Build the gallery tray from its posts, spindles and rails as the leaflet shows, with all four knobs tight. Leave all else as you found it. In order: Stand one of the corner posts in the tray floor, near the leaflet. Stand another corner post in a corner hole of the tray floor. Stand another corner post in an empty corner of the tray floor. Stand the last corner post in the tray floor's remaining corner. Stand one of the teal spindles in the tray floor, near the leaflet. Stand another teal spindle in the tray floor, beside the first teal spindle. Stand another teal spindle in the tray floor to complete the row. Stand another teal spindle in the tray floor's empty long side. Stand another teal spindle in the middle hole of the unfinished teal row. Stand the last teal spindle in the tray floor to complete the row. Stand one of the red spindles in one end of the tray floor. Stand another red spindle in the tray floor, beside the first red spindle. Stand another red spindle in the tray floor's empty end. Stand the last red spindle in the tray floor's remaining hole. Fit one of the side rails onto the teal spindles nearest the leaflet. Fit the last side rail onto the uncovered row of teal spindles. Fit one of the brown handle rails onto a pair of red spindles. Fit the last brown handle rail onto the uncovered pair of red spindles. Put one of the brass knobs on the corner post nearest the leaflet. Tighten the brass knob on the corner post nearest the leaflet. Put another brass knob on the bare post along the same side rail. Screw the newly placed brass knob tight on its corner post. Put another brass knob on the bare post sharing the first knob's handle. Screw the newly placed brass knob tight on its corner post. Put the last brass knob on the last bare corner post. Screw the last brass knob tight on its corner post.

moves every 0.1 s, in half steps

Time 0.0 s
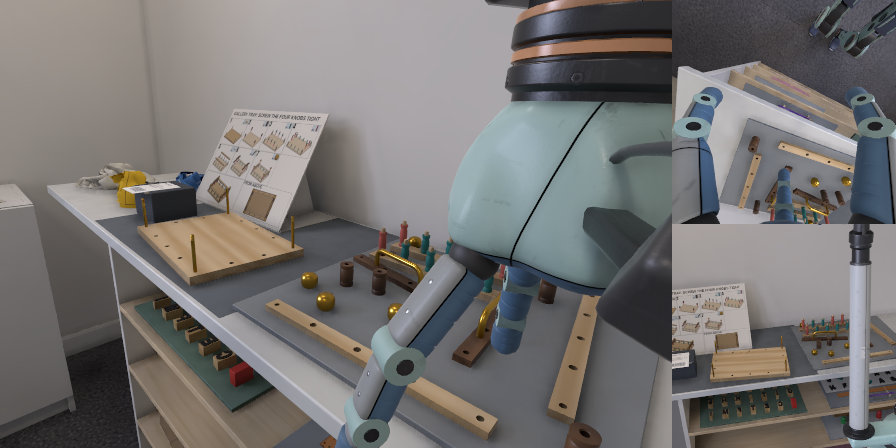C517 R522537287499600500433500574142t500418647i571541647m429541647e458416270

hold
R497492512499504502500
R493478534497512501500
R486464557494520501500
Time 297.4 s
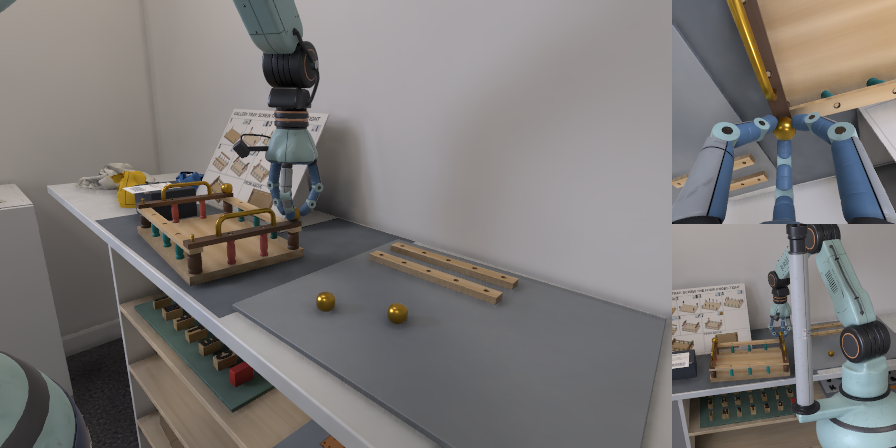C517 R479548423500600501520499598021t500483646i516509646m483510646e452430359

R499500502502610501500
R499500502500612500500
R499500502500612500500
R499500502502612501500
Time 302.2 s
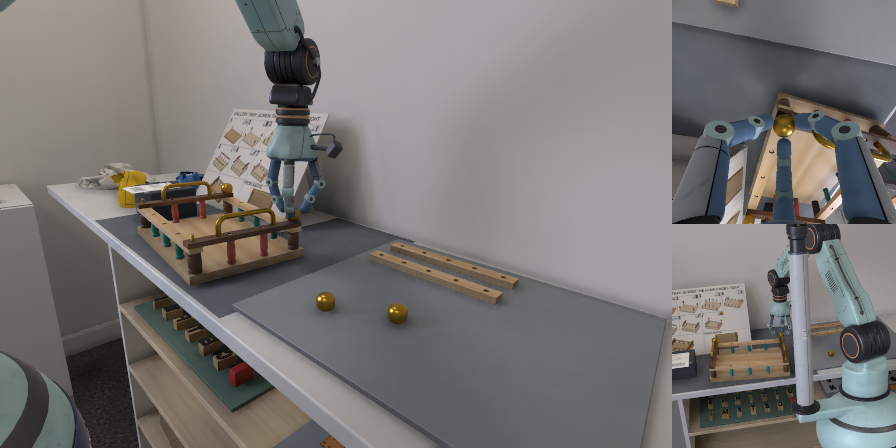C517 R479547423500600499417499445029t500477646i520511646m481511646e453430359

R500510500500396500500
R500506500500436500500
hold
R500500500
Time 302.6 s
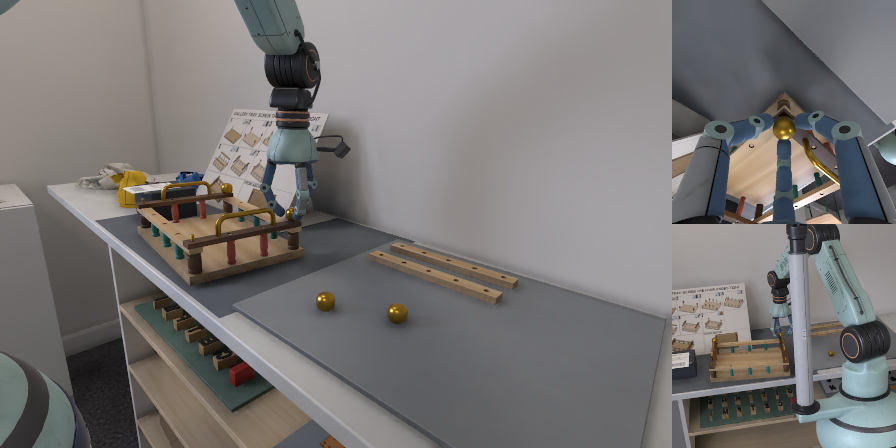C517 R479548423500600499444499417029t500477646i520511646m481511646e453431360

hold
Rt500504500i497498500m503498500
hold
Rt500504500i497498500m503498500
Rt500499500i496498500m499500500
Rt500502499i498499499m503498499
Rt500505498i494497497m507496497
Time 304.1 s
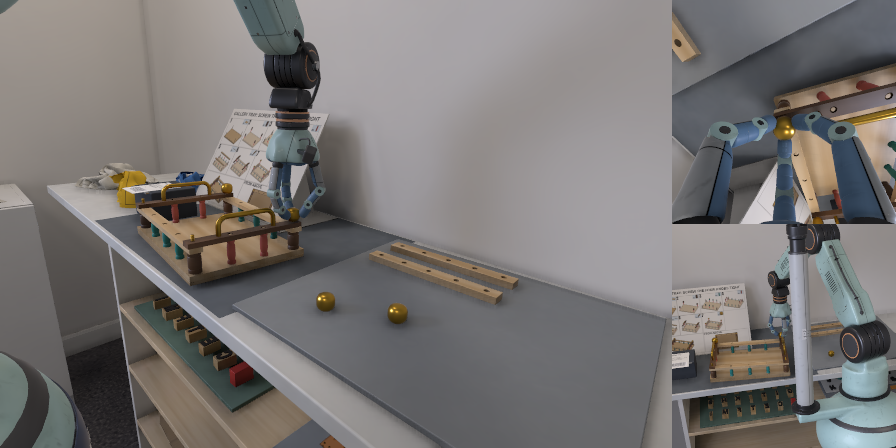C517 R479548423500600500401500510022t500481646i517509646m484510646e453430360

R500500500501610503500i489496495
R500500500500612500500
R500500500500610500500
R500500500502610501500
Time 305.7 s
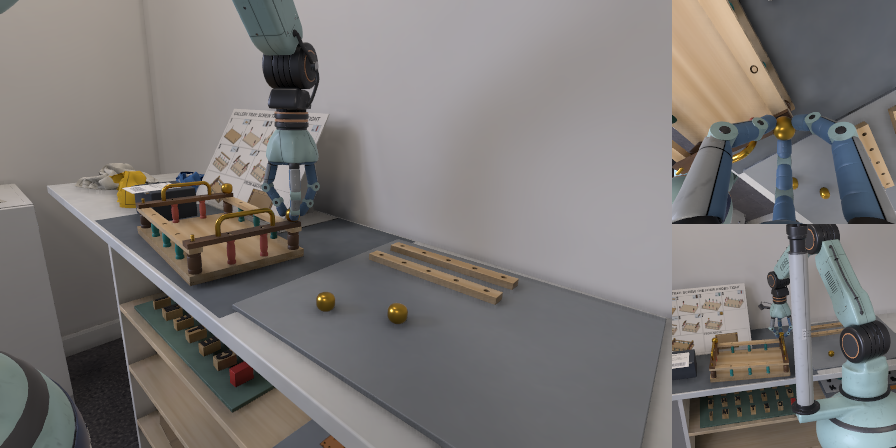C517 R479549423501600500592499460022t500481646i517509646m484510646e453430360

R500500500502610501500
R500500500499610502500
R500500500499612502500
R500500500500610500500
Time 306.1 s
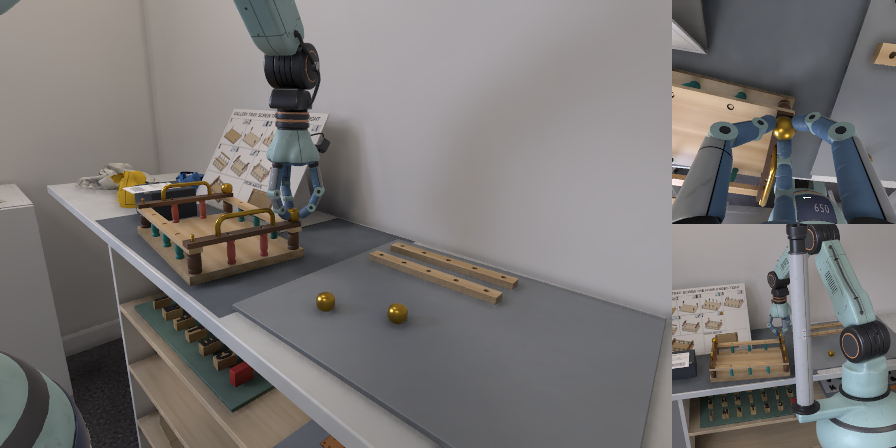C517 R479549423500600499531499405022t500481646i517509646m484510646e453431360

R500498500500602500500i489497496m508493496
R500500500500564500500
R500500500500522500500
R500500500500504500500
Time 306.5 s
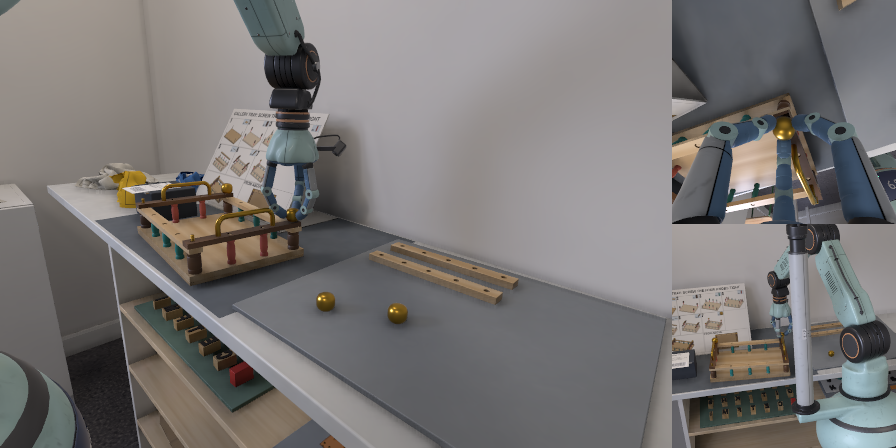C517 R479549423500600499483499401022t500481646i516509646m484509646e453431360

hold
R500498500t500506498i493497497m507495497
R500496500t500502499i498499499m502498499
R500494500500492500500t500499500i501501500m499501500
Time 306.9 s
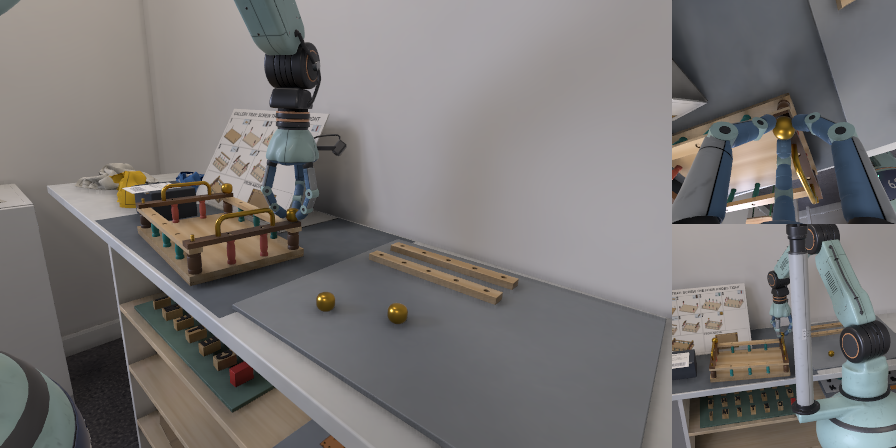C517 R479548423500600499483499401023t500481646i517510646m483510646e453431360

R500488500501454498500t500498500i502501500m498501500
R500486500501412498500
R500492500500392500500
R500498500500390500500t500499500i501501500m499501500
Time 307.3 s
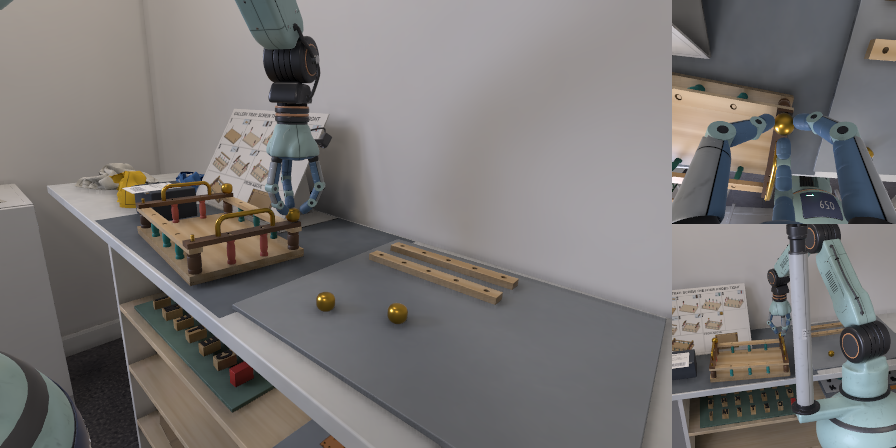C517 R479546423500600500546500411026t500479646i518511646m481510646e452429359

R500500500498390499500t500498500i501501500
R500500500498388499500i501501500
R500500500500388500500
R501500498500390500500
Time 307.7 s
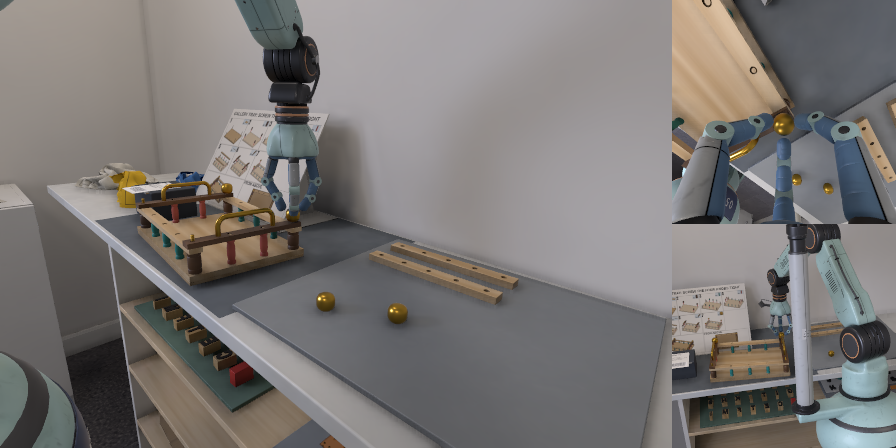C517 R479546423500600500597500475029t500477646i519511646m481511646e452429359

R501500498500390500500
R500500500500390500500i501500500
R500500500501390498500
R500500500501390498500
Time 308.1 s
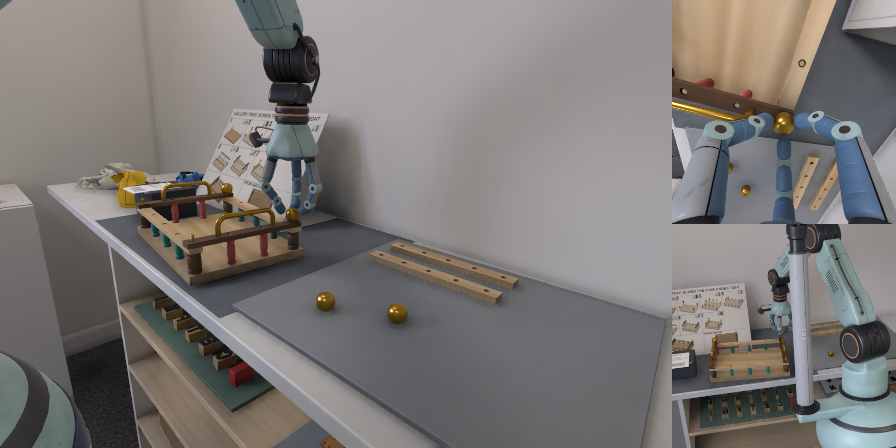C517 R479546423500600500589499546029t500477646i520511646m481511646e452429359

R500500500498390499500
R500500500498390499500
R499500502500390500500
R500500500500390500500
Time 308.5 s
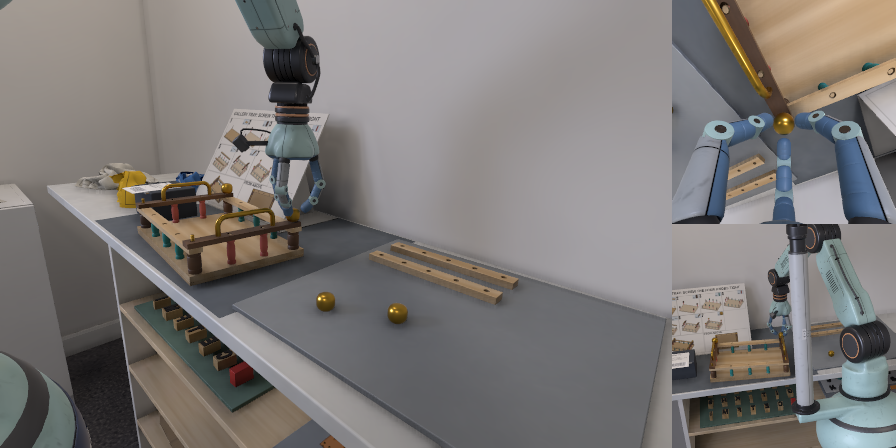C517 R479546423500600501515499599030t500477646i520511646m481511646e452429359

R500500500498390499500
R500500500499390497500
R500500500501390498500
R500500500500390500500
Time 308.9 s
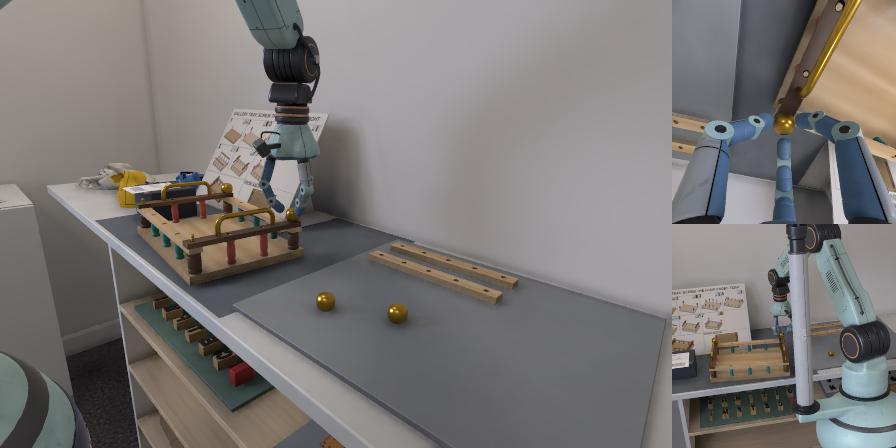C517 R479546423500600501437499577030t500477646i520511646m481511646e452429359

R502500501498390499500
R502500501498388499500
R500500500500388500500
R500502500500390500500
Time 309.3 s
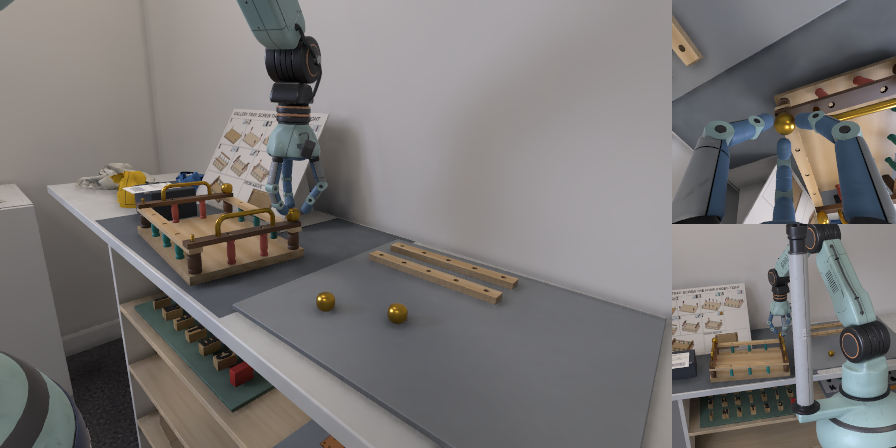C517 R479546423499600500400499504030t500477646i520511646m481511646e453429359

R500506500501390498500
R500508500499390497500
R500510500498390499500
R499510502500398500500
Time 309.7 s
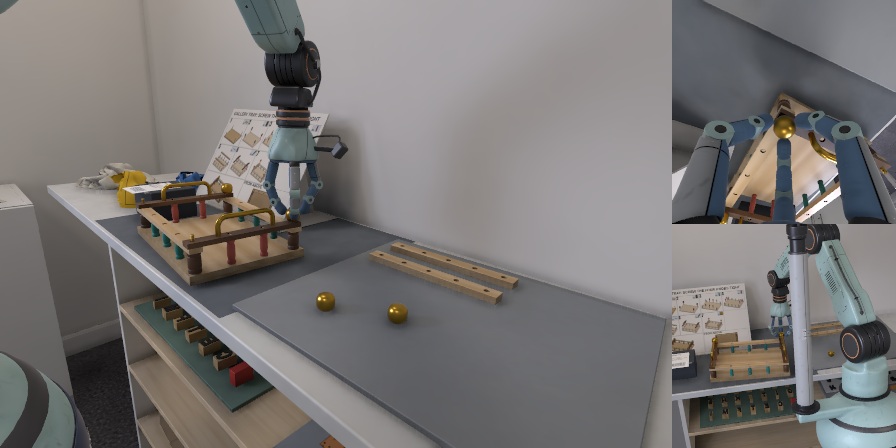C517 R479548423500600499429499429030t500477646i520511646m481511646e453430360

R500506500500436500500
hold
hold
hold
Rt500504500i496498500m504498500
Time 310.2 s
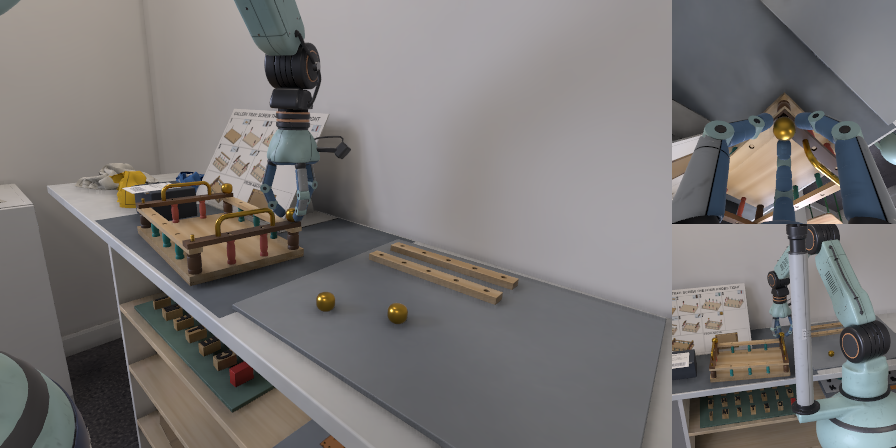C517 R479549423500600499444499417030t500477646i520511646m481511646e453431360

hold
Rt500504500m504498500
Rt500504500i499499500m499500500
Rt500502499i497498498m504497498
Rt500505497i492496496m509495495
hold
Rm509495496
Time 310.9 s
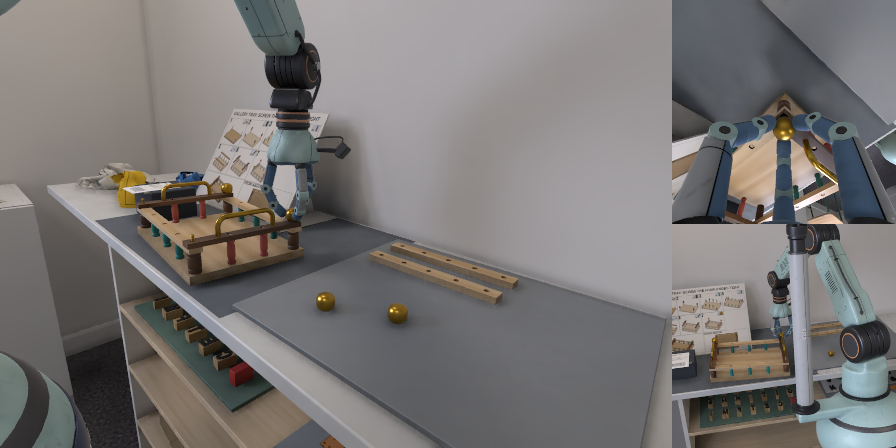C517 R479549423500600499443499418023t500481646i517510646m483510646e453431360

R500500500500524500500m508496497
R500500500500568500500
R500498500502600501500
R500498500502610501500
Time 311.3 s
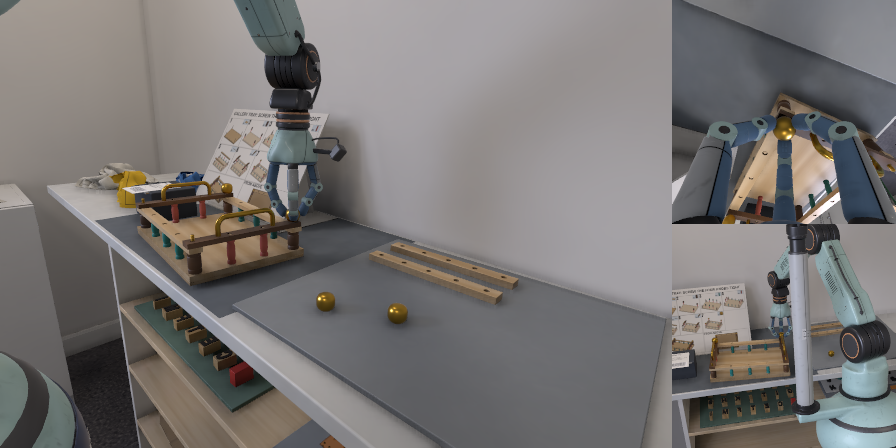C517 R479549423499600500413499450023t500481646i517509646m484511646e453430360

R500500500500610500500t500506498i490497496m508494496
R500500500500610500500t500507498i489497496m509492495
R500500500499610502500m510492495
R500500500501612503500t500507497i488496495
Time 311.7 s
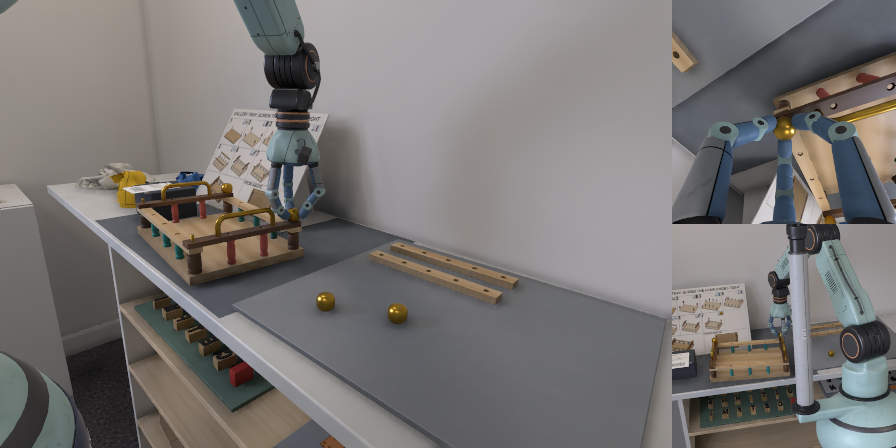C517 R479549423500600500405500530022t500482646i517509646m484510646e453430360

R500500500502612501500i489497495
R500500500500610500500i488497495m509492495
R501500503500610500500
R501500503500612500500
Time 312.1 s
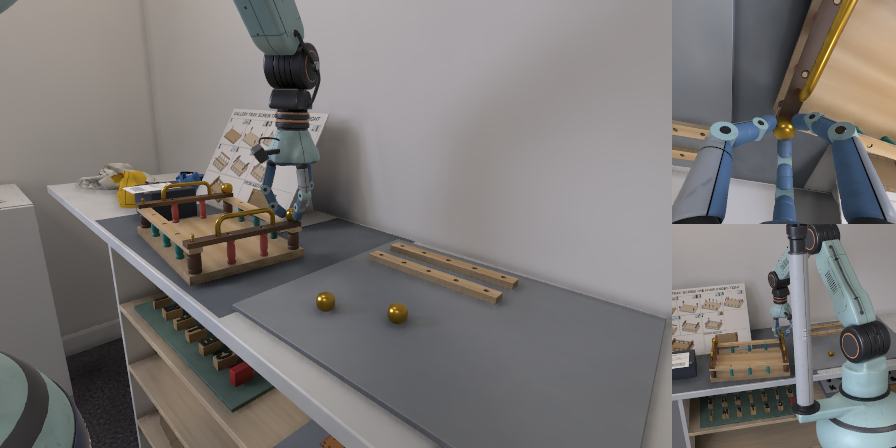C517 R479549423500600500449500586022t500482646i517509646m484510646e453430360

R502500501502612501500
R502500501502610501500
R502500501501612503500
R502500501501612503500
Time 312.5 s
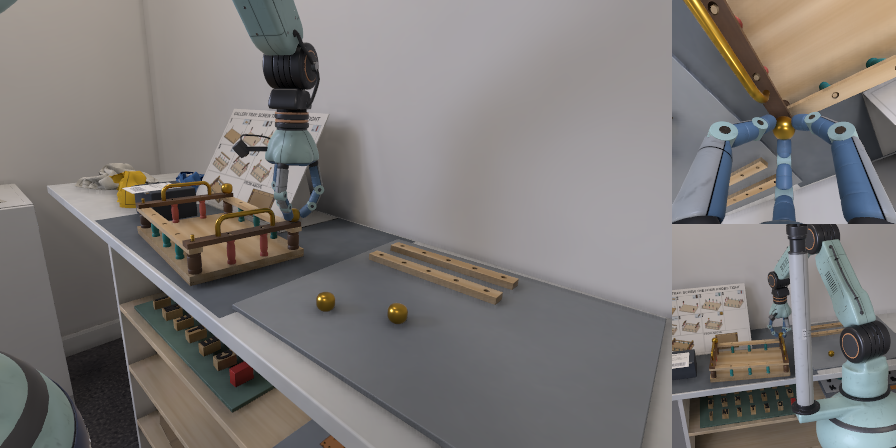C517 R479549423500600500530500595022t500481646i517509646m484510646e453430360

R502500501500612500500
R502500501500610500500
R502500501500610500500
R502500501500610500500
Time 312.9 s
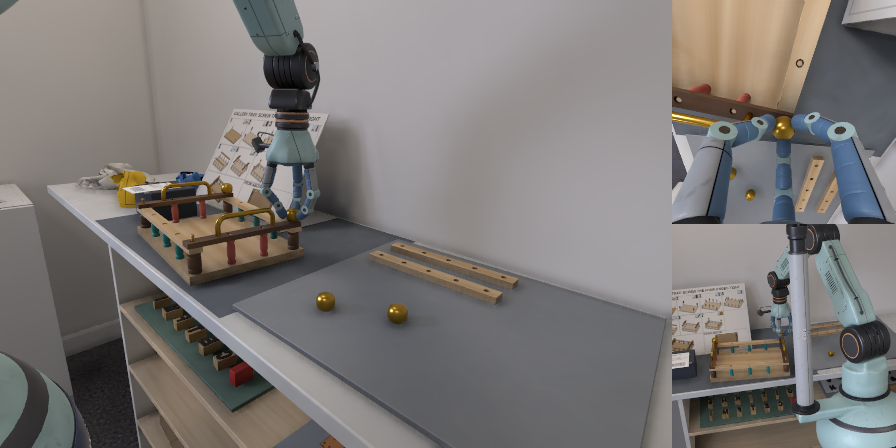C517 R479549423500600500595500532022t500481646i516509646m484509646e453431360

R500500500502612501500
R500500500502612501500
R500500500500612500500
R500500500500610500500
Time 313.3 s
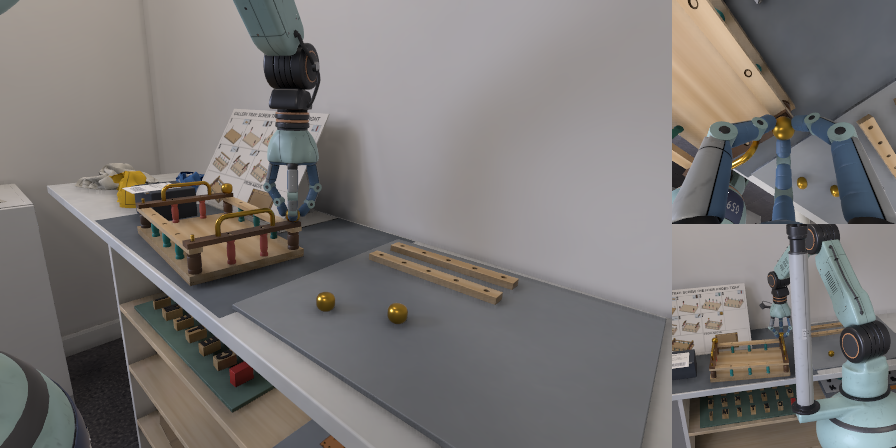C517 R479549423500600500587500451022t500481646i516509646m483509646e453431360

R502500501500610500500
R502500501500612500500
R500500500502612501500i491496496
R500500500502610501500
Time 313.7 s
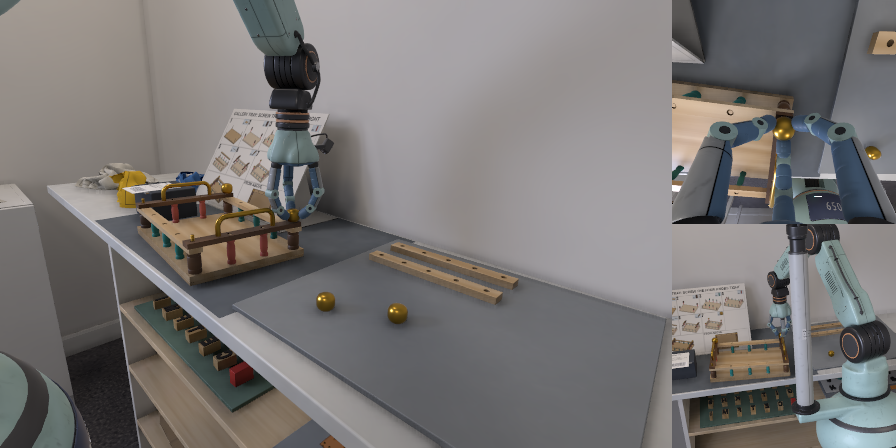C517 R479549423500600500522500402021t500481646i516510646m484510646e453431360

R500500500500586500500
R502500501500542500500
Rt500506498i493497497m508494496
Rt500505498i494497498m506494497
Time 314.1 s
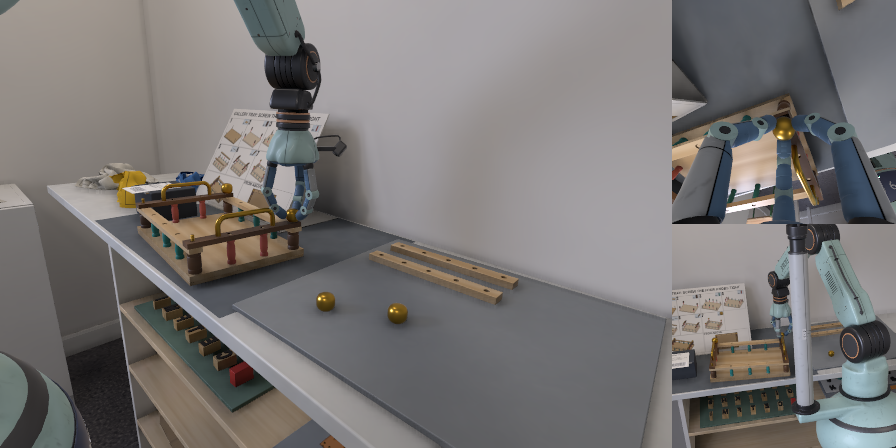C517 R479549423500600500482500402022t500481646i516510646m483510646e453431360

Ri493497497m508494496
R500498500t500503499i496498498m504497498
R500496500t500500499i499500500m501500500
R500492500500474500500t500498500i502501500m498501500
R500488500500430500500t500498500
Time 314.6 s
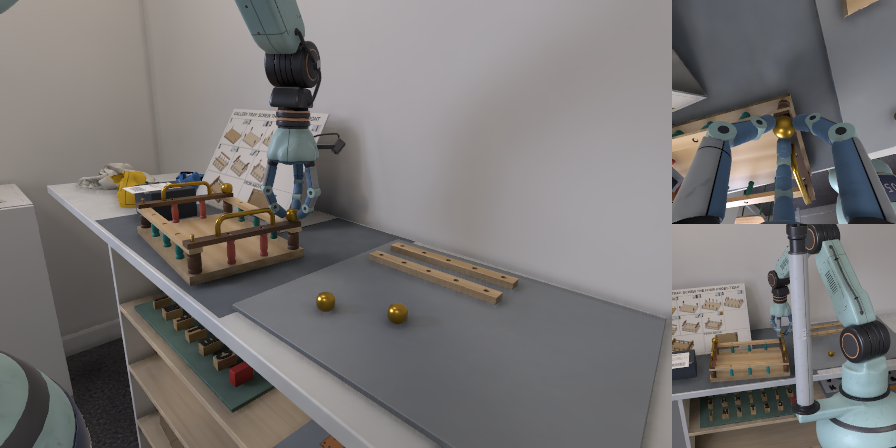C517 R479548423500600500498500400025t500480646i517511646m481510647e453430360

R500488500498400499500
R500496500498392499500i502501500m499501500
R500500500500390500500t500499500
R500500500500390500500t500498500
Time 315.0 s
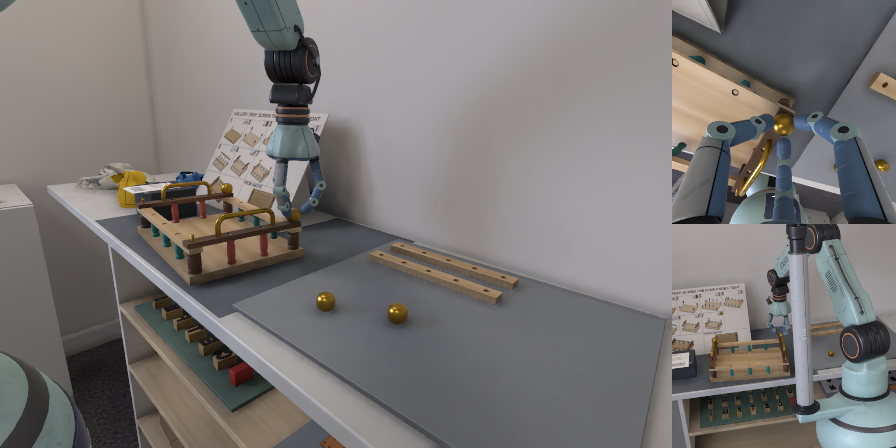C517 R479547423500600499564499423027t500479646i519511646m481511647e452430359

R500500500501390498500i501500500
R500500500501390498500
R500500500500390500500
R500500500498390499500
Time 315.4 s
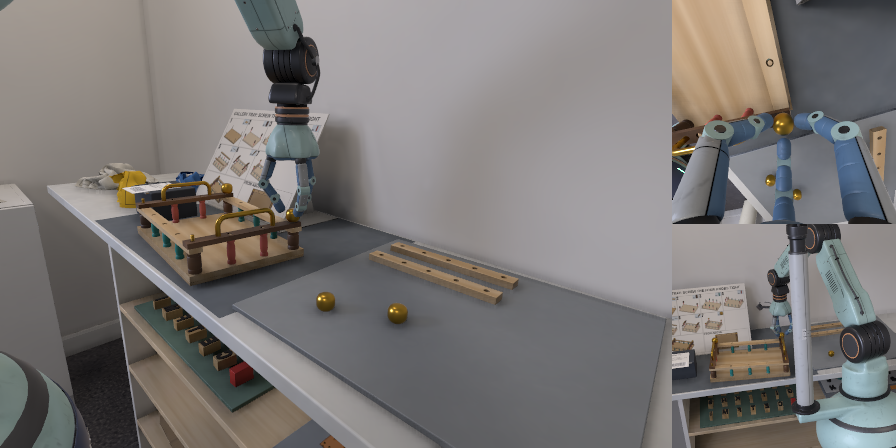C517 R479546423500600500600500506029t500477646i519511646m481511647e452429359

R500500500498390499500
R500500500500390500500
R500500500500390500500
R500500500500390500500
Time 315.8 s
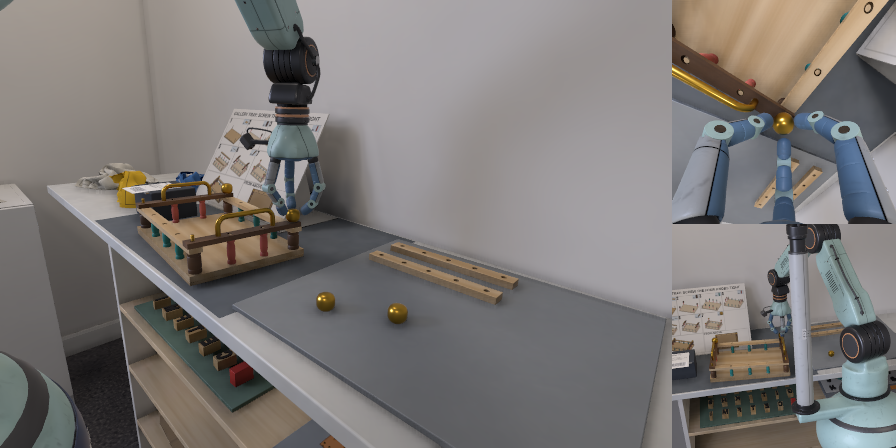C517 R479546423500600500562500578029t500477646i519511646m481511647e452429359

R500500500500388500500
R500500500499390497500
R500500500499390497500
R500500500500390500500
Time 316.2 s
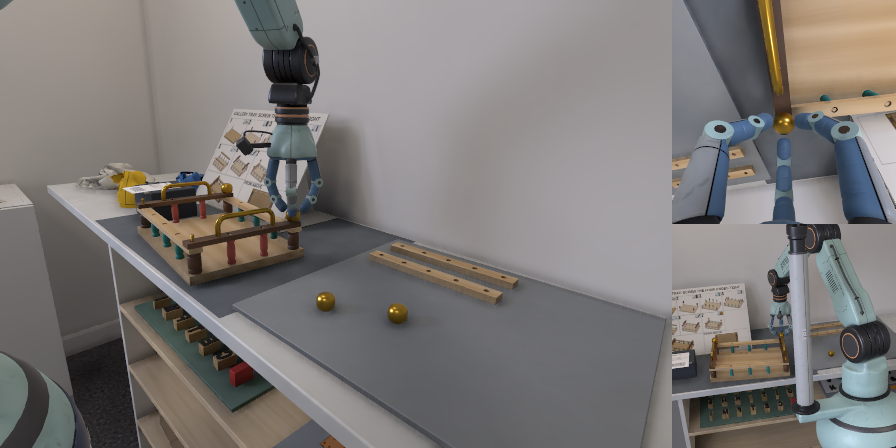C517 R479546423500600501494499600029t500477646i519511646m481511647e452429359

R500500500500390500500
R500500500498390499500
R500500500498390499500
R500500500500390500500
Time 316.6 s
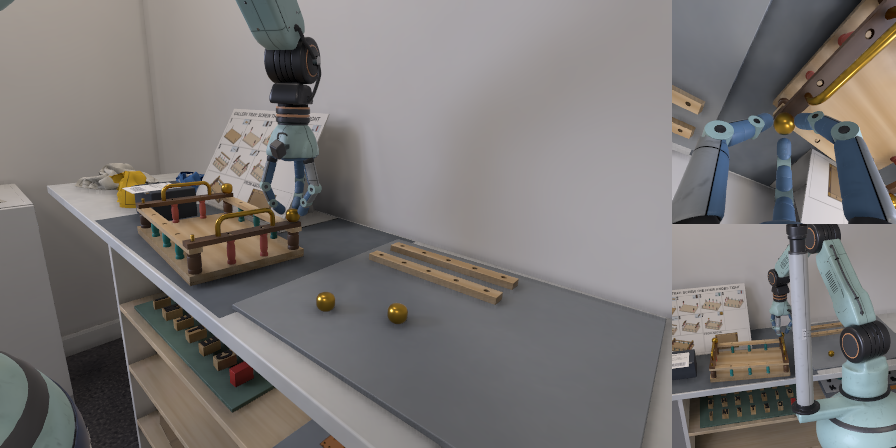C517 R479546423499600500416499554029t500477646i519511646m481511647e453430359

R500500500500390500500
R500500500499390497500
R500502500499390497500
R500506500500390500500
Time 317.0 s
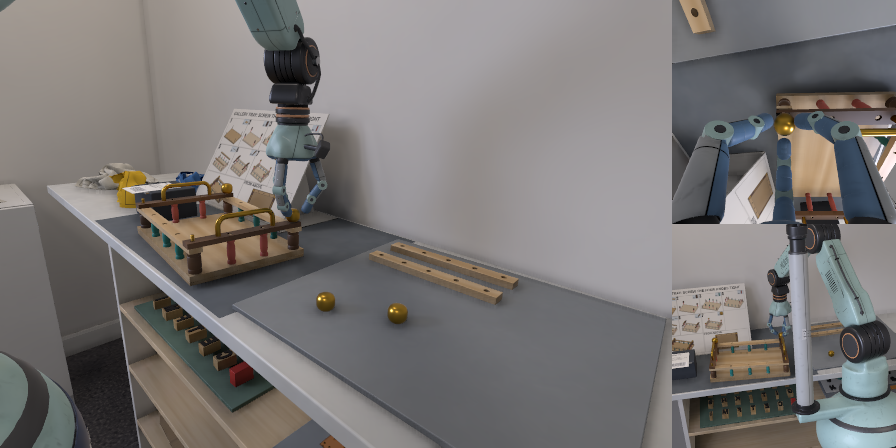C517 R479547423500600500403500474029t500477646i519511646m481511647e452430359

R500510500500388500500
R500512500500388500500
R500508500500416500500
R500502500501460498500
